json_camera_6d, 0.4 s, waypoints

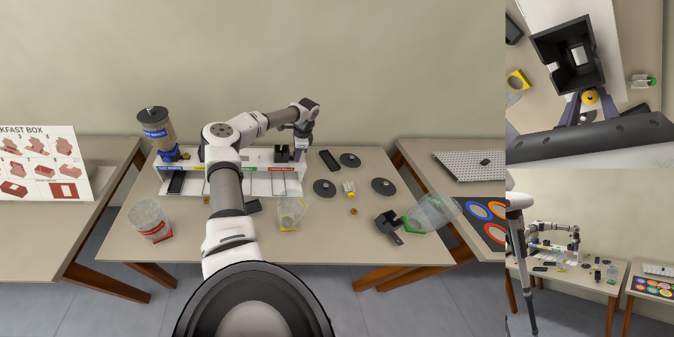R 188 -55 826, 0 66 75, 8 -75 65, 34. Base. Head 1 49. Camera 734, 0 -66 -75
{"arm": {"position": [0.188, -0.055, 0.826], "rotation": [-0.996, -0.062, 0.057, 0.084, -0.752, 0.653], "gripper": 0.034}, "base": [0.000, 0.000, 0.000], "head": [0.009, 0.848]}

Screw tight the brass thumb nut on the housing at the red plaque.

{"arm": {"position": [0.188, -0.055, 0.827], "rotation": [-0.899, 0.335, -0.282, -0.438, -0.677, 0.592], "gripper": 0.034}, "base": [0.000, 0.000, 0.000], "head": [0.010, 0.848]}
